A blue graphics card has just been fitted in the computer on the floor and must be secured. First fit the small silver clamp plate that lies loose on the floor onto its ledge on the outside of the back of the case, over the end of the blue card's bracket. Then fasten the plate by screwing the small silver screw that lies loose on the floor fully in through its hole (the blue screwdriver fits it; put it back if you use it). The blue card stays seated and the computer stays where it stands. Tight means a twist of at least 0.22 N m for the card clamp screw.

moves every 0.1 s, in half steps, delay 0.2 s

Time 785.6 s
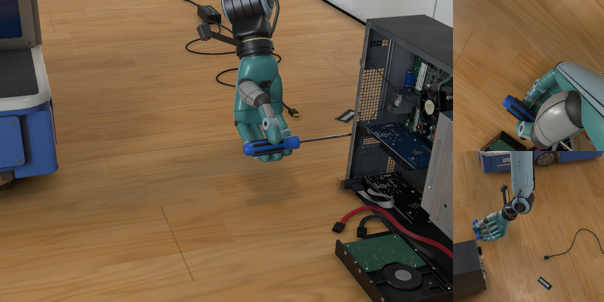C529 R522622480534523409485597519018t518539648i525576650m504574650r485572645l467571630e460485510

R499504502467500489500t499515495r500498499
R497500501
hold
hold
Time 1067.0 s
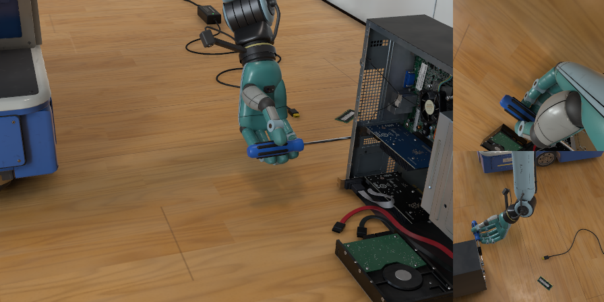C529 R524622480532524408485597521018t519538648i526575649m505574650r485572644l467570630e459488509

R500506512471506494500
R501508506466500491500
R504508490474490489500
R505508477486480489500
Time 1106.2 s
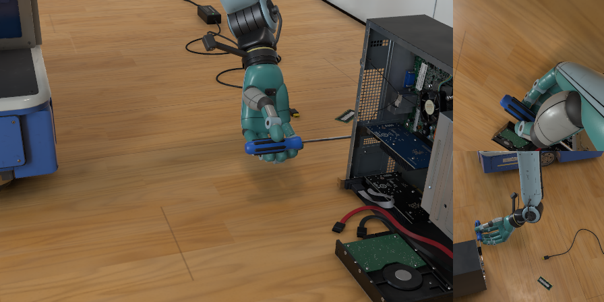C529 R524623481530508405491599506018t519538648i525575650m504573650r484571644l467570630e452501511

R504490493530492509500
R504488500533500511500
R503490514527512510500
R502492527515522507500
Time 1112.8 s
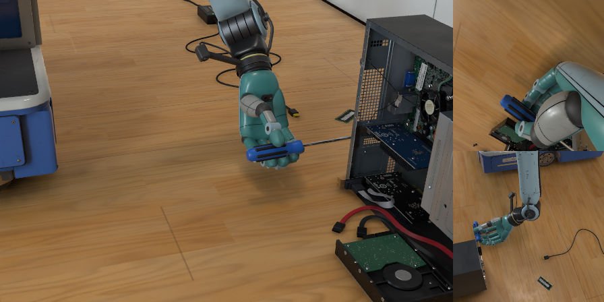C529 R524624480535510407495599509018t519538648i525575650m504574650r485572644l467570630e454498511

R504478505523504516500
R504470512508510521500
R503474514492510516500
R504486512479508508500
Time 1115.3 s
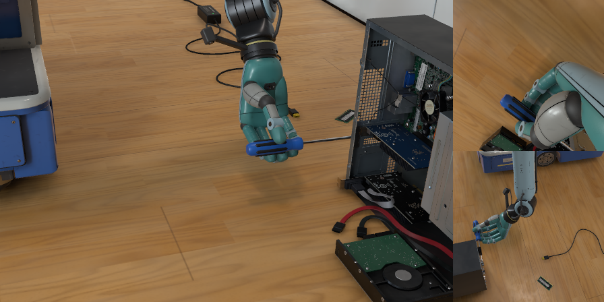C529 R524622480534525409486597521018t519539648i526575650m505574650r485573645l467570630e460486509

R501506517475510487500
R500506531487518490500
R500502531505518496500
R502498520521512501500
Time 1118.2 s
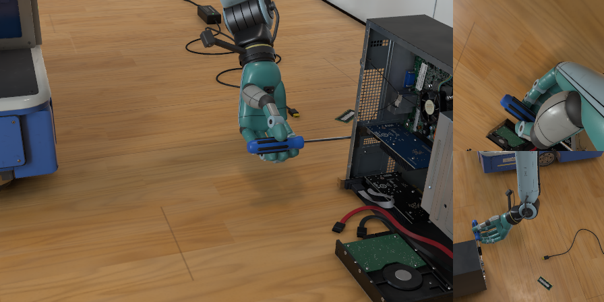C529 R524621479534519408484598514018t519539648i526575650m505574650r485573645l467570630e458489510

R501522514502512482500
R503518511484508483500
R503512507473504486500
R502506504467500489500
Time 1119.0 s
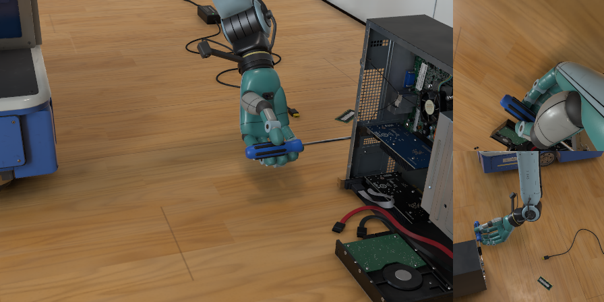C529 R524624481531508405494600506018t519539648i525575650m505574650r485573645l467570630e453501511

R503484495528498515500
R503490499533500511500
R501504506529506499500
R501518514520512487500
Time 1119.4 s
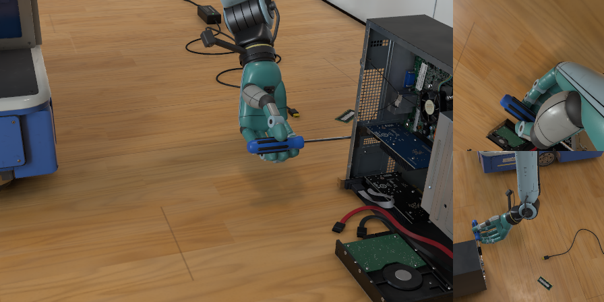C529 R524621479534519408484598514018t519539648i526575650m505574650r485573645l467570630e458489510

R501522514502512482500t498518494i500488496m500493497r500497499
R502518513484508483500
R503512507472504485500
R502506504467502489500
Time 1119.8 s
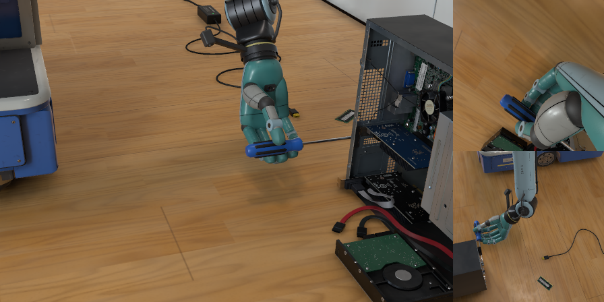C529 R524624481531522407491598520018t519538648i526574649m505573649r484572645l467570630e457491510

R503492495472494499500
R503478488481488512500
R505474489498488518500
R505478491516492517500
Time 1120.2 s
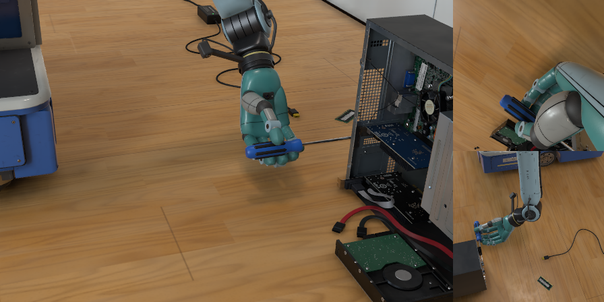C529 R524623480532507406493600505018t519538648i527574649m505573649r484572645l467570630e453500512

R503484495528498515500
R503490499533502511500
R501504506529506499500
R501518514520512487500e495494492
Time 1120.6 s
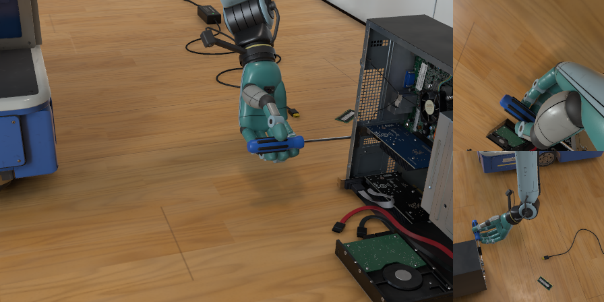C529 R524621479534519408484598514018t519538648i527574649m505573649r484572645l467570630e459489510

R501522514502512482500e476538501
R500518512484508483500
R503512507473504486500
R502508504467502489500
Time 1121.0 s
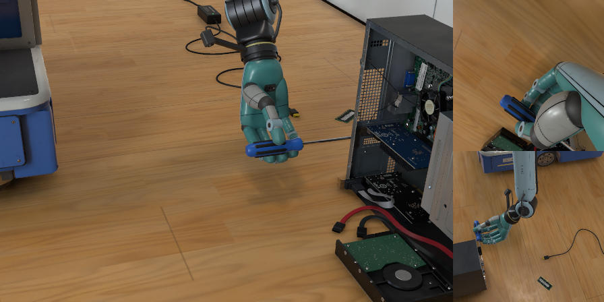C529 R524624481531522407491598520018t519538648i527574649m505573649r484572645l467570630e457491510

R503500499473498495500
R500490496482494503500
R501488494490492505500
hold
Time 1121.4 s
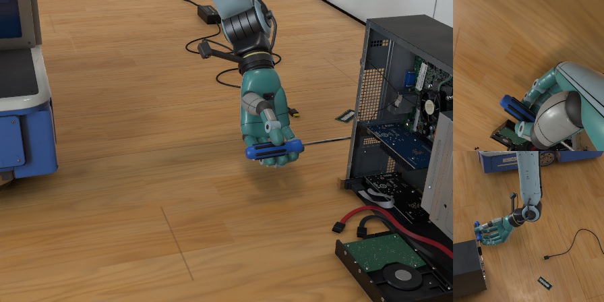C529 R524624481531507405495600506018t519538648i527574649m505573649r484572644l467570630e452502511

hold
R502498501
hold
hold
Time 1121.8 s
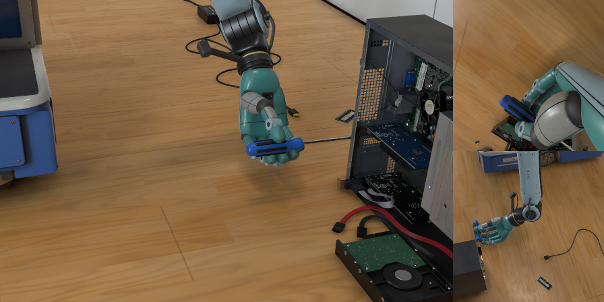C529 R524623480533505406492600503018t519538648i527574649m505573649r484572645l467570630e452501512

R503492499499498506500
R503486495499496509500
R503484495509496512500
R504486498520498513500
R503488499529500513500
R503490499533502511500
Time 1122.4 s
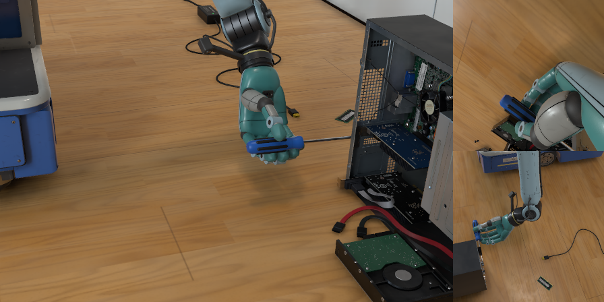C529 R524622480534507406489599503018t519538648i527574649m505573649r484572645l467570630e454499512

R502504504529506499500
R501518510520510487500
R501524510503510480500
R502520508485506482500
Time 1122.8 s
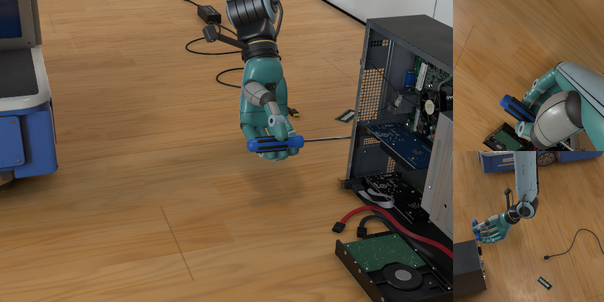C529 R524621480533523408483597518018t519538648i527574649m505573649r484572645l467570630e459487510

R501514506474502484500
R501508503467500489500
R501492498471496501500
R502478492480492513500
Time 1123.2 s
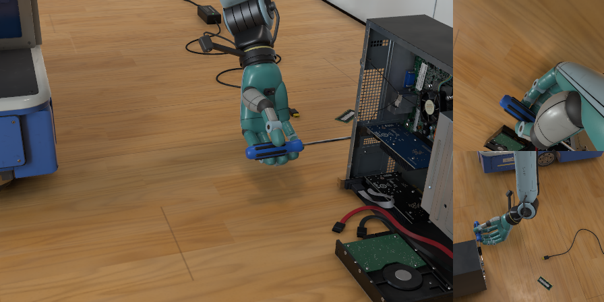C529 R524624481531515406494599514018t519538648i527574649m505573649r484572645l467570630e454497511

R504472490498492518500
R503478495515494518500
R502484497528498515500
R503488499532502513500
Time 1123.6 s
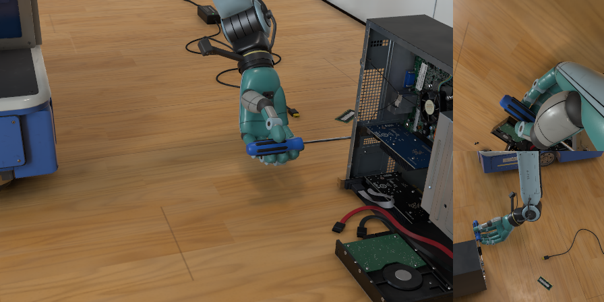C529 R524622480534508406488599505018t519538648i527574649m505573649r484572645l467570630e455496511

R502494508527510505500
R499502516517516499500
R498506518500514493500
R502508513482508491500
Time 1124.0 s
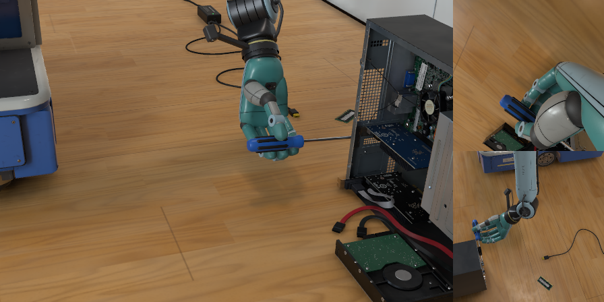C529 R524621480532524408483597519018t519538648i527574649m505573649r484572645l467570630e460487510

R502510508470504491500
R502510504466500491500e449604513
R502508497474494489500e456576506
R502506489485490491500
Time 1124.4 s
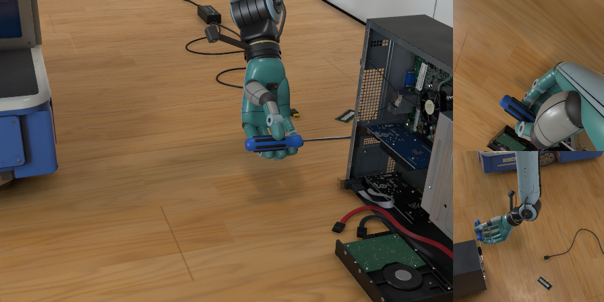C529 R524622482528515405488598512018t519538648i527574649m505573649r484572645l467570630e456497512

R502504489494490491500
R501502494498492496500
hold
hold
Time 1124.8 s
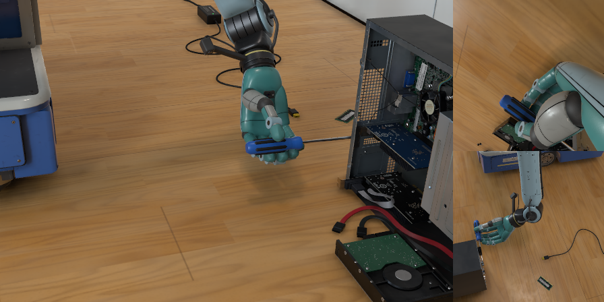C529 R524623481532506405492600503018t519538648i527574649m505573649r484572644l467570630e452502512

hold
R502506497502496497500
R502510492505494491500
R502508492515492495500
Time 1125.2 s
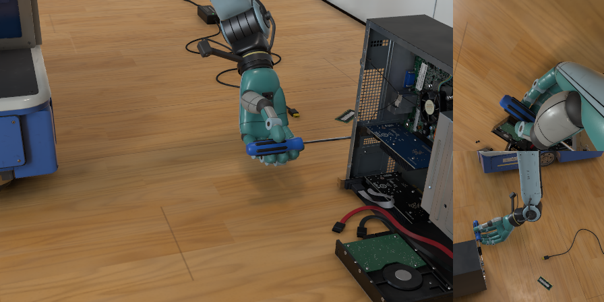C529 R524623480533505406492600503018t519538648i527574649m505573649r484572645l467570630e452502511

R503502495523494500500
R502494497532496508500
R503490499533500511500
R502480508524508517500t498519494i498488496r501497499
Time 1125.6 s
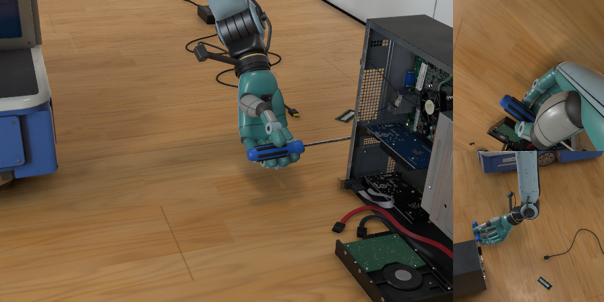C529 R524624480536512408494599510018t519538648i527574649m505573649r484572645l467570630e454495510

R501474517509514520500
R501478517493514515500
R502490513478508505500
R502500508469504497500
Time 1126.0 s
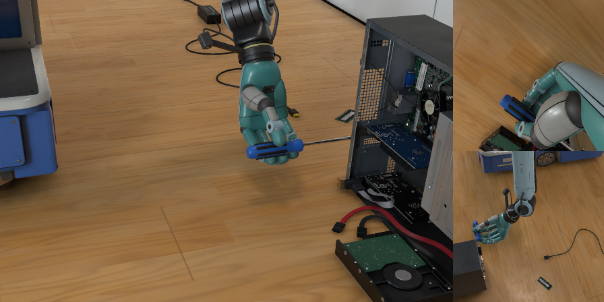C529 R524622481532525408486597521018t519538648i526574649m505573649r485572645l467570630e459488510

R501506503466500491500
R501514494476492483500
R504522486489486479500
R504518486508486486500
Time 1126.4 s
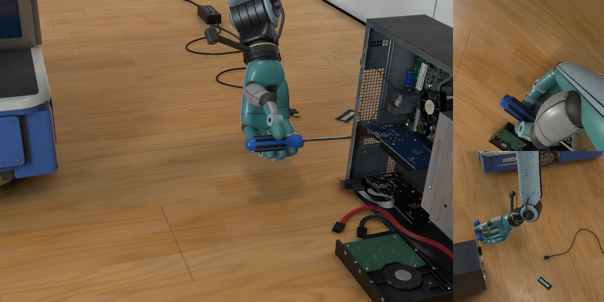C529 R524622481529511405487599508018t519538648i525574649m505573649r485572644l467570630e454499512

R504508490522490495500
R503496495532494506500
R501490498534498509500
R502480508526506516500
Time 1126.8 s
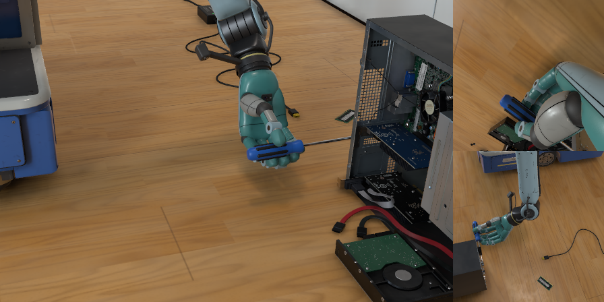C529 R524624479536512407493599510018t519538648i525574649m505573649r485572644l467570630e454495510

R501474517509514520500
R501478517492514514500
R501490514478510505500
R502500508469504497500
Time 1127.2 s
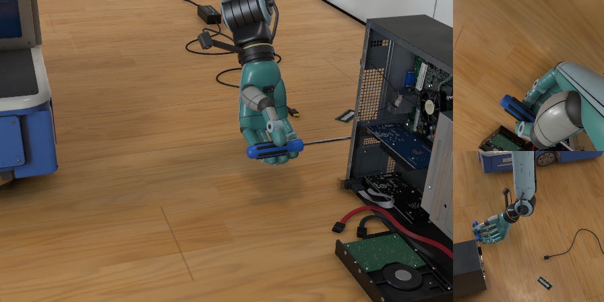C529 R524622481532525409486597521018t519538648i525574649m505573649r485572644l467570630e459487510

R502506504468500492500
R501510498474496489500
R501512494487492487500
R501510494495492490500
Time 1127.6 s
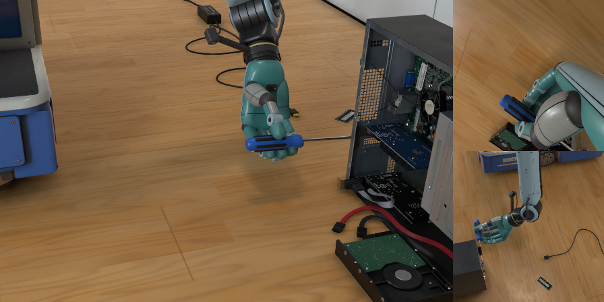C529 R524622481529511405487599508018t519538648i525574649m505573649r485572644l467570630e455499512

hold
hold
hold
hold
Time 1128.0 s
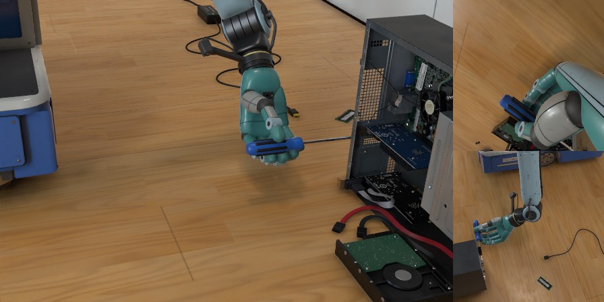C529 R524623480533506406492600503018t519538648i525574649m505573649r485572644l467570630e453501512

R497500501
R494500499
hold
R494500499
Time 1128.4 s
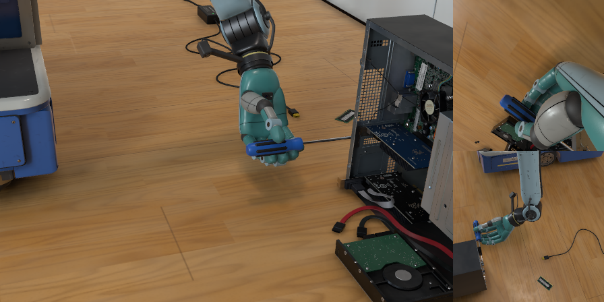C529 R524623480533506406492600503018t519538648i525574649m505573649r485572644l467570630e453501512

hold
hold
hold
hold
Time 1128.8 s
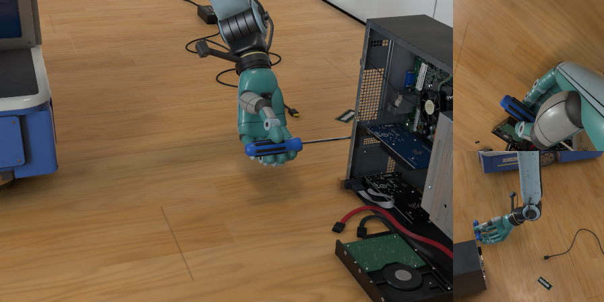C529 R523623480533506406492600503018t518538648i525574649m505573649r485572644l467570630e453500512

R500498500
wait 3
R501498498
hold
R504498500e495508497
R508500502
R508500502
hold
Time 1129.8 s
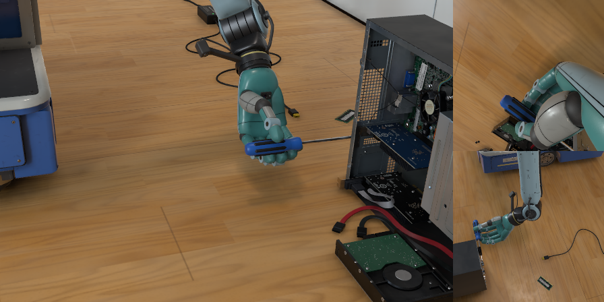C529 R524623480533506406492600503018t518538648i525574649m505573649r485572644l467570630e452501512

hold
hold
R506494494499494502500
R506492490500490504500
R506488490510490506500
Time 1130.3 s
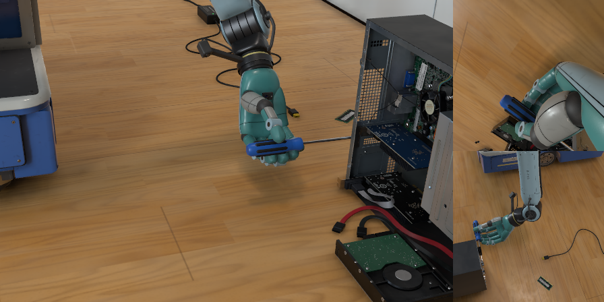C529 R524623480533506406492600503018t519538648i525574649m505573649r485572644l467570630e452502511

R505488491523494509500
R505486496530498512500
R504488500533502511500
R502496513527512505500
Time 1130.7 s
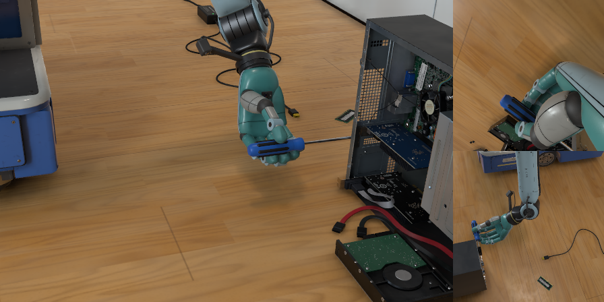C529 R525622479537512408488599508018t519538648i525574649m505573649r485572644l467570630e456493510

R501504524517520496500
R501510524499520490500
R503510518484514488500
R503508511471506489500
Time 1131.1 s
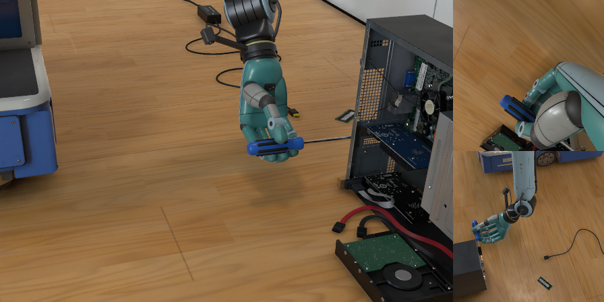C529 R524622481532525408487597522018t519538648i525574649m505573649r485572644l467570630e458488509

R504506505467500489500
R505498491473490495500
R506490478483480501500
R506484478502480508500
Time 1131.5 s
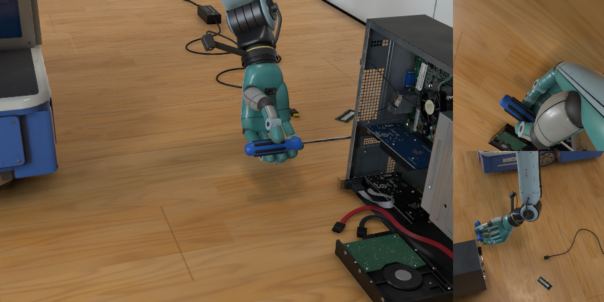C529 R524623482528513405492599511018t519538648i525574649m505573649r485572644l467570630e454498511

R507484485517486510500
R504486493529494513500
R504486498532500513500
R502486508526508511500
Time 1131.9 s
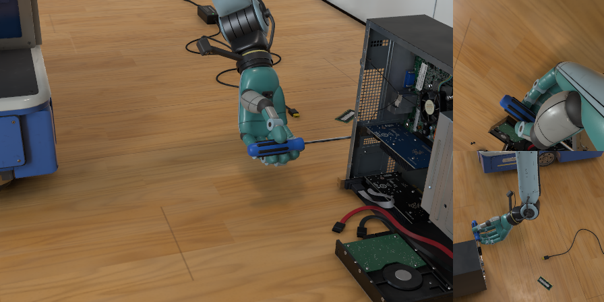C529 R525622479537512408488599508018t519538648i525574649m505573649r485572644l467570630e456493510

R501486517513514510500
R503492518495514504500
R503498514480510497500
R502504508469504493500
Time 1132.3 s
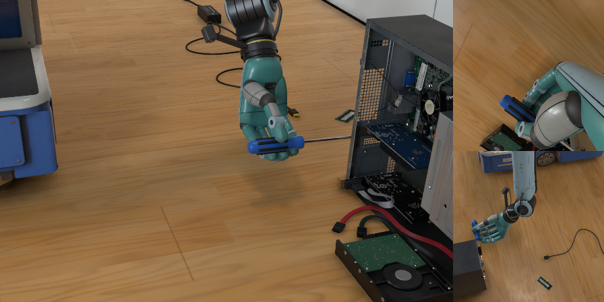C529 R524621480532525409483596520018t519538648i525574649m505573649r485572644l467570630e460486509

R502506504467500489500
R502510501475496487500
R504514498486494484500
R504512498
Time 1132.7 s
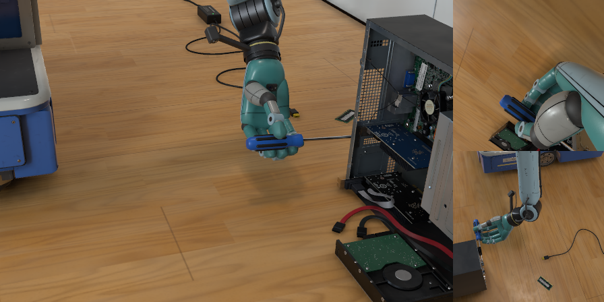C529 R524621481530511405486599507018t519538648i525574649m505573649r485572644l467570630e455498512

R503508499498496492500
R502502501500498496500
hold
hold
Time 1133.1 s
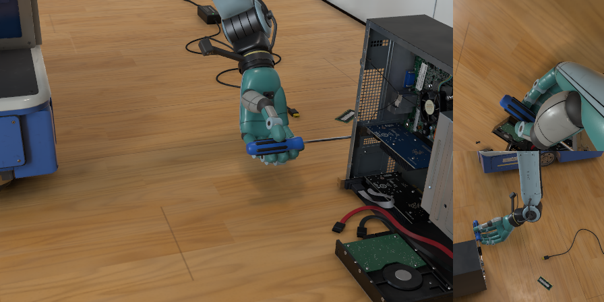C529 R524623480533505406492600503018t519538648i525574649m505573649r485572644l467570630e453501512

hold
R503494507499504502500
R503490514500508504500
R503488514509510508500
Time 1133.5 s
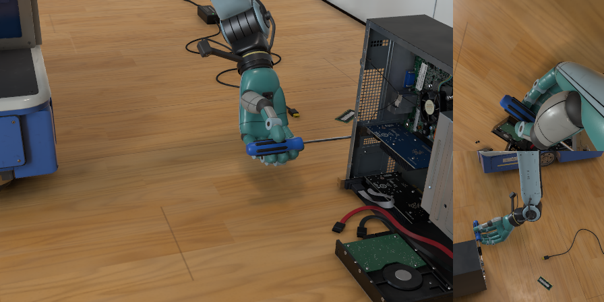C529 R524623480533506406492600503018t519538648i525574649m505573649r485572644l467570630e453501512

R504488509523506509500e525448494
R504488505531504510500e536420487
R506490499535500508500
R506498487528492501500
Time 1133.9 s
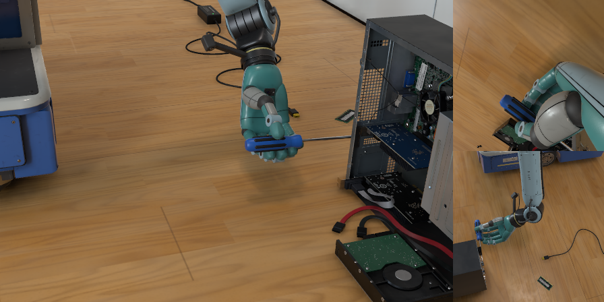C529 R524622482529512405488599509018t519538648i525574649m505573649r485572644l467570630e455496512

R506506475518482494500
R506510478500482488500
R506510487484488488500
R505508496472496488500
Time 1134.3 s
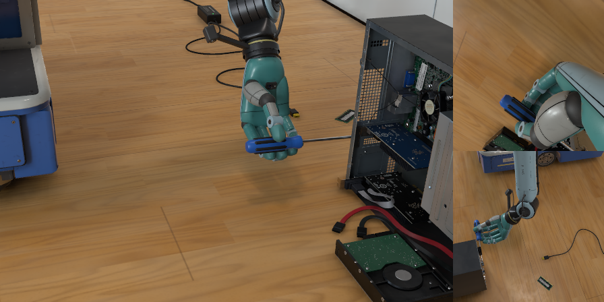C529 R524623480533524409487597521018t519538648i525574649m505573649r485572644l467570630e458487508

R503508502468500487500
R502508513475508487500
R500506523487514490500
R501502522505512496500e513500513
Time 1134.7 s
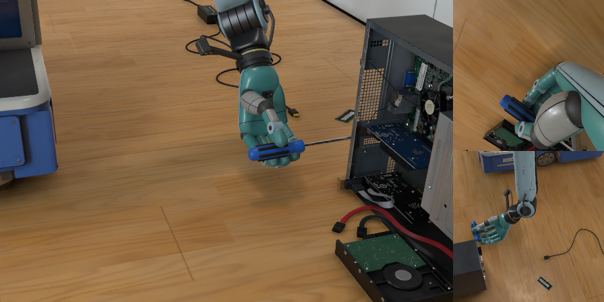C529 R525624479537511408492599509018t519538648i525574649m505573649r485572644l467570630e453499510

R502496513520508503500
R504490505531502507500
R504486500534500509500
R504478493524494517500
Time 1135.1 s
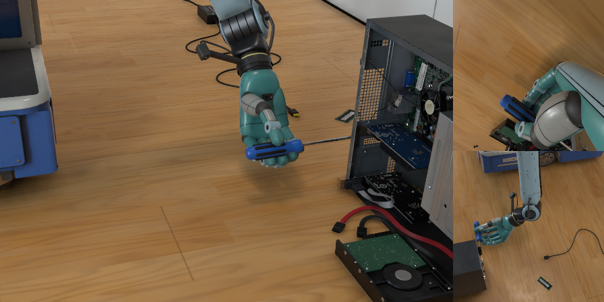C529 R524624481531512406495599510018t519538648i525574649m505573649r485572644l467570630e455496511

R506470487511490521500
R506474490492490516500
R504486493478494505500
R504498498468498494500
